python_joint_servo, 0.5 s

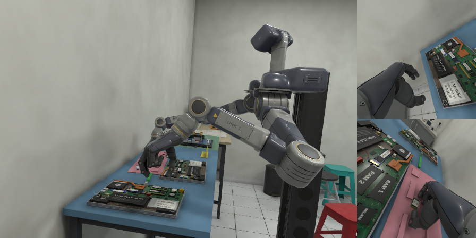R joints 25 70 -87 43 111 -66 -79, 595 -115 2, 1 0 -100, 7 100 1, 23, tips 17 21 106, 16 74 108, 6 43 74, -10 40 66, -21 39 60. L joints 93 65 -74 109 58 -77 19, 434 427 152, 0 0 -100, -98 -20 0, 52, tips 15 -13 124, 24 -80 125, 7 -80 125, -10 -40 66, -22 -39 60. Torso joints 603. Base. Camera 260 1132 404, 17 -98 -11, -98 -18 7
right.servo_j([0.435, 1.219, -1.515, 0.750, 1.942, -1.145, -1.381])
right.gripper.move(0.023)
right.move_thumb(0.017, 0.021, 0.106)
right.move_index(0.016, 0.074, 0.108)
right.move_middle(0.006, 0.043, 0.074)
right.move_ring(-0.010, 0.040, 0.066)
right.move_little(-0.021, 0.039, 0.060)
left.servo_j([1.619, 1.134, -1.290, 1.903, 1.004, -1.345, 0.334])
left.gripper.move(0.052)
left.move_thumb(0.015, -0.013, 0.124)
left.move_index(0.024, -0.080, 0.125)
left.move_middle(0.007, -0.080, 0.125)
left.move_ring(-0.010, -0.040, 0.066)
left.move_little(-0.022, -0.039, 0.060)
torso.move(0.603)
base.move(0.000, 0.000, 0.000)

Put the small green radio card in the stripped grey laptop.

right.servo_j([0.438, 1.205, -1.505, 0.745, 1.945, -1.141, -1.401])
right.move_thumb(0.017, 0.020, 0.106)
right.move_middle(0.006, 0.044, 0.075)
left.move_little(-0.021, -0.039, 0.060)
